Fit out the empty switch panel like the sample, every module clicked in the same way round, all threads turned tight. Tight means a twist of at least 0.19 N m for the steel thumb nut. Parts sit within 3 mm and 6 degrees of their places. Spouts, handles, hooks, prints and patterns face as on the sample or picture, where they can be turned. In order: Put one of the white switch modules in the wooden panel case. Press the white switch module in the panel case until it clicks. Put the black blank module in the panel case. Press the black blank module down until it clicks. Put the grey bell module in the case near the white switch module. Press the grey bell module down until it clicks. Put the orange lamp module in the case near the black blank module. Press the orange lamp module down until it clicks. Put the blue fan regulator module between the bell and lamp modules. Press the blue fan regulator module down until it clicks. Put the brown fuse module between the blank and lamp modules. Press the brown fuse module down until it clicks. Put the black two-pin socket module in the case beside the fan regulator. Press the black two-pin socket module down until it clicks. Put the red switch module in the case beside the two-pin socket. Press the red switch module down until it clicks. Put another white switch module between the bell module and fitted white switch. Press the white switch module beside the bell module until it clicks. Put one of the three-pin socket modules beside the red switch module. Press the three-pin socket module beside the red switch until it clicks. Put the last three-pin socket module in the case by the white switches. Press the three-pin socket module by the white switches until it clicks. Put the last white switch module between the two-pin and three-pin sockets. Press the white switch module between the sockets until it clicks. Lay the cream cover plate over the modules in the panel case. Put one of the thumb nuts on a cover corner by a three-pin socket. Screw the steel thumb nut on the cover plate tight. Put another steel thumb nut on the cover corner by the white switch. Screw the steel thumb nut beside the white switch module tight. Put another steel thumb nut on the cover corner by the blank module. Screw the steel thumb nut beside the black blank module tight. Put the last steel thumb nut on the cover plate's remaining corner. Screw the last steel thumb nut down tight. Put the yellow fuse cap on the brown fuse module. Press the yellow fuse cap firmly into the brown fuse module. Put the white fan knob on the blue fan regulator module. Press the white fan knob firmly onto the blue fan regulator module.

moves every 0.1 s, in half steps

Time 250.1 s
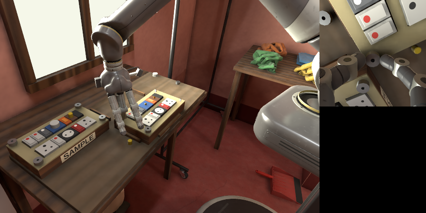C534 R472615409507600499547496412022t500477676i530625657m500522679r470621660e545486401

R500500500500502500500t500507497i500495504m500488495r500498501
R500500500501508502500t500510496i500492507m500485494r500494505
R500500500501528502500t500509497i500492506r500492506
R500498500503554503500t500509497i500492506m500486495r500494504
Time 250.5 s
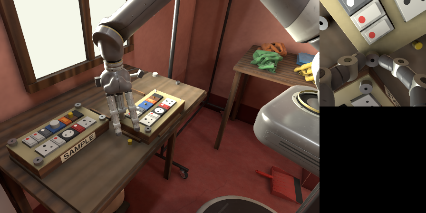C534 R472615408506600499533497406019t500478675i530617664m500520677r470612667e545486400

R501498502502582506500i500492506r500495503
R501498502502600506500i500492505r500499501
R501498502502606506500i500492505r500502499
R502500499504604505500i500492505r500503498
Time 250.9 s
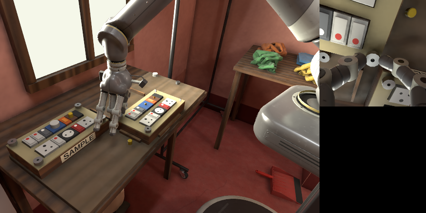C534 R472615408500600499459499409018t500478675i530607670m500520677r470607671e546483395

R502498499504604505500i500492505
R502500499504604505500i500492504e494490451
R505500496502604506500i500495502r500499500
R507502492501604504500
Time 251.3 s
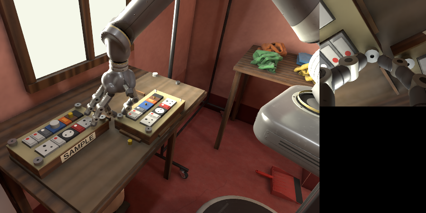C534 R471615409496600503406497465015t500479675i530599675m500517677r470607671e545480385

R505504493503606503500t500506498i500496501m500491497r500497501
R502504493504608505500t500503499i500501500m500497499r500497501
R500504490504608505500i500506497r500499500e485510433
R498504491502608506500i500509495r500502499e482518433
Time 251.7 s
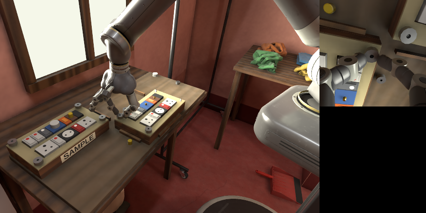C534 R472615409497600508411494545016t500478675i530601673m500517677r470604672e542481373

R495504491502610506500i500508495m500497500r500504497
R494504492504612505500i500507496r500505497
R493504495504614505500m500498500
R495506497505614506500
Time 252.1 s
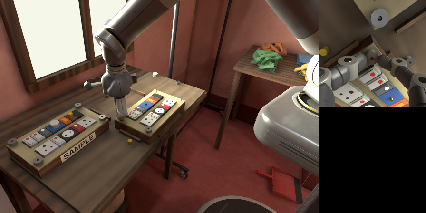C534 R472615408502599511477489597016t500478675i530609669m500517677r470609669e539486359

R497506500505614506500i500501499
R496504501505614506500m500497499r500501499
R496506501504614505500
R497504503504614505500
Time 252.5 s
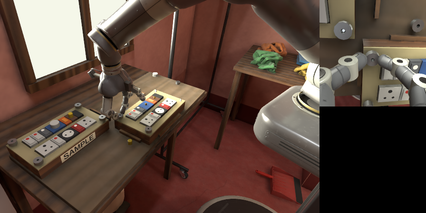C534 R472615408507599511560487579016t500479675i530610668m500518677r470610668e534495349

R500504503504616505500e480550465
R500506503504616505500
R501506502504614505500m500495499
R501506502502614506500
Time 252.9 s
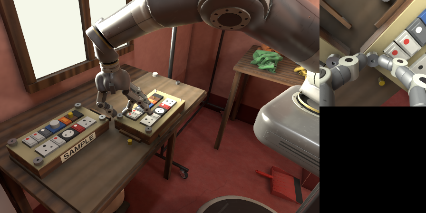C534 R471614409510599506599490504015t500480674i530610668m500518678r470610668e531505343

R502506499502608506500
R500506497503586503500t500502500m500494498
R499506496501558502500
R499506496500528503500t500501500
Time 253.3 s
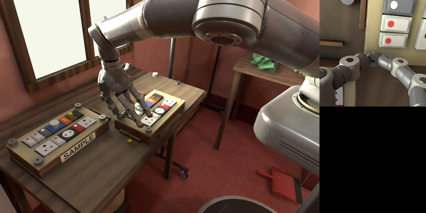C534 R472614409510600502587493451015t500481674i530610668m500519678r470610668e529511340

hold
hold
R497506497499496498500
R497504497499490498500m500497499
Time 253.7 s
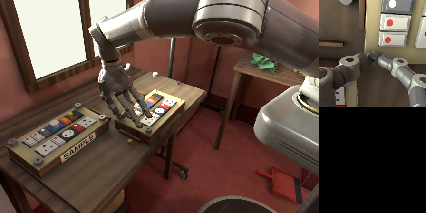C534 R472614409509600502586493449015t500481674i530610668m500519678r470610668e529511340

R497500497499470498500t500499500m500501500
R499496496497446497500t500498500m500502500
R500494497496418495500t500496500m500503500
R503492500498396494500t500496500i500502499m500504500r500502499e511464514
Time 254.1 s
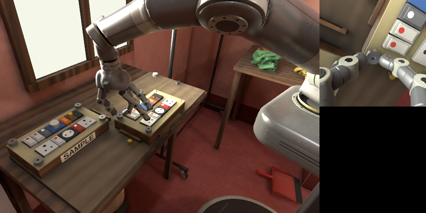C534 R471613408510599504599491486018t500480674i530610668m500521678r470610668e530506342

R503494500498386494500t500495501i500508495r500508495e514462514
R502498499495386494500t500496501i500510493r500510493
R502500499495386494500i500510492m500501500r500510492
R502500499496386495500t500498501i500507494r500507494
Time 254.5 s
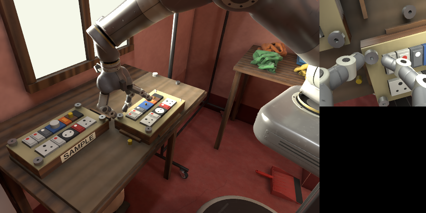C534 R471613408508599510566487574025t500475675i530620661m500524678r470620660e534497347

R502500499498386494500i500505496r500505496
R502500499498386494500m500501500
R502500499495386494500t500499500i500502499
R503498500495386494500
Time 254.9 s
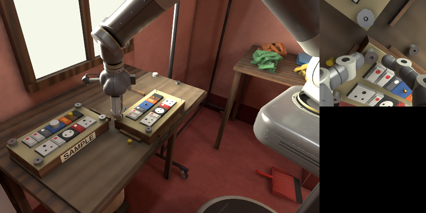C534 R472613408502599512484489598027t500474676i530625657m500524678r470624657e538488356

R501498502496386495500
R501498502496386495500e517472550
R503500500497388493500
R501500502497390493500i500502498
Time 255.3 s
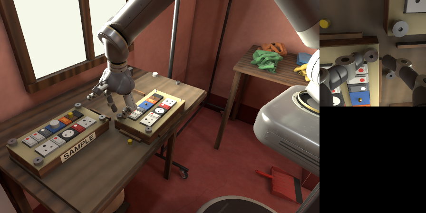C534 R472613408498600509414493550028t500473676i530623659m500525678r470624657e542482367

R500500503496392495500
R501500502496392495500
R501498502495394494500
R501500502495396494500
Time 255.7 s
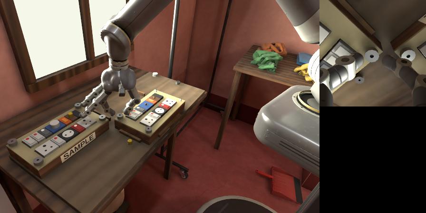C534 R472613408497600503404498471028t500473676i530623659m500525678r470624657e545479380

R500500503496396495500
R500500503496396495500
R498500501495398494500e501512540
R500504500497398493500
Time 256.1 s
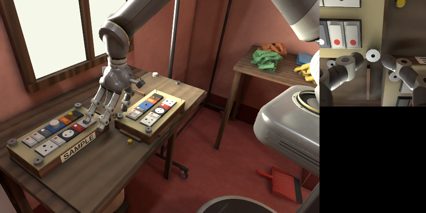C534 R472613409500600499454499411028t500473676i530623659m500525678r470624657e546481391

R499504498496396495500
R498506501496394495500
R500510503496396495500
R500510500496414495500
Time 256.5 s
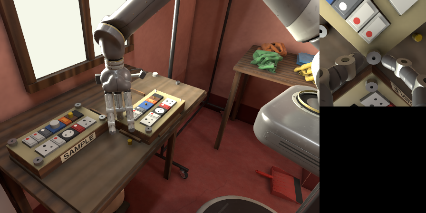C534 R472614409505600498523497403028t500473676i530623659m500525678r470624657e546485399

R499508498497440497500
R500504500499470498500
hold
hold
Rt500505500i500502498m500496500
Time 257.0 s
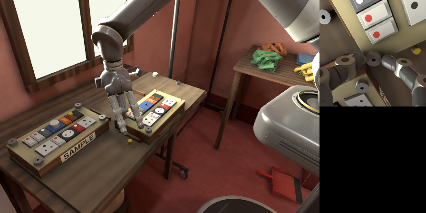C534 R472615408507600499549495413028t500473676i530623659m500525678r470624657e545487401

R500500500501504502500
R502500499m500496500
R502498499500504500500t500501500m500499500
Rt500502499i500501499m500495498r500499501
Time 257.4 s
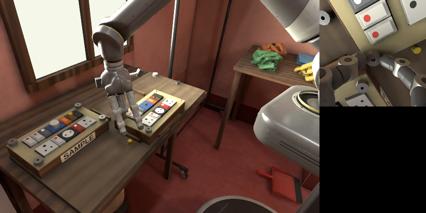C534 R472615408506600499547496412021t500477676i530622660m500522678r470624657e546486401

R500500500500506500500t500505498i500498502m500490497r500496504
R500500500501526502500t500508497i500494505m500486495r500492507
R500500500503550503500i500492506r500491507
R500500500503578503500t500509497i500491506m500487495r500492506
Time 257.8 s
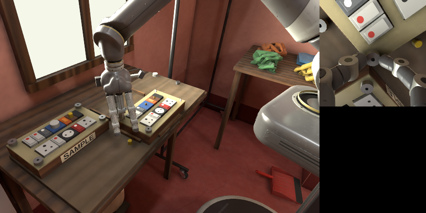C534 R472615408505600499528497404018t500479675i530616665m500520677r470618663e546485400

R501498502504600505500i500494504r500492506e498484466
R501500502504606505500i500498501m500487496r500492505
R502500499503604507500r500492505
R500498500503604507500i500503498r500493504
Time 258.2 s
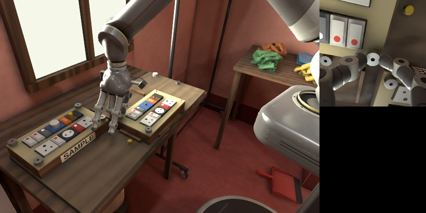C534 R472615408500600499453499412018t500479675i530604673m500520677r470608670e546482392

R502500499504604505500r500493504
R503502497503606503500r500493504
R503502495504608505500t500505498i500505497m500492497e491498441
R503504495504608505500t500503499i500507495m500496499r500499500
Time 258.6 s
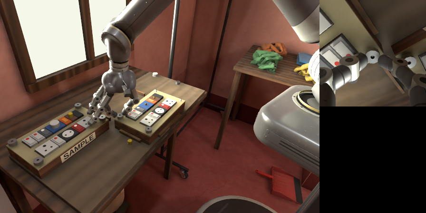C534 R472615409497600503407498464015t500480675i530604673m500518677r470601674e544480382

R502504493502610506500i500509494r500504497
R501504494502610506500i500508494r500507496
R498504494504608505500t500504499i500508494r500508496
R498504494504608505500r500506497e480522431
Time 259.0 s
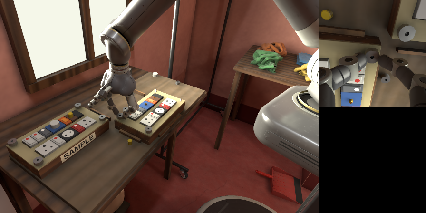C534 R472615409497600509416493554016t500479675i530611668m500518677r470606671e542482369

R496504495505612506500i500505496r500503498
R495504497505614506500r500502498
R496504498505614506500
R497504500504614505500i500505496
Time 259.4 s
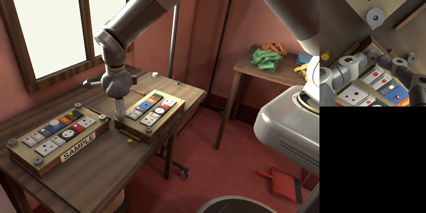C534 R472615408501599512476489597015t500479675i530611668m500517677r470609669e538488355

R496504501502614506500
R497504503505616506500
R500504503505614506500
R500506503504614505500e481550467
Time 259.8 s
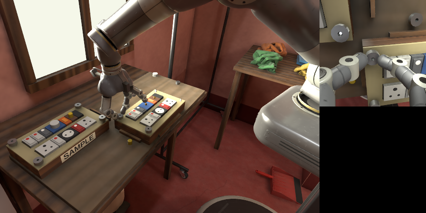C534 R472615408507599510568487572015t500480675i530612668m500517677r470610668e534497347

R500504503504616505500t500504499
R501504502504616505500m500496499
R501506502502614506500
R503506503502606506500
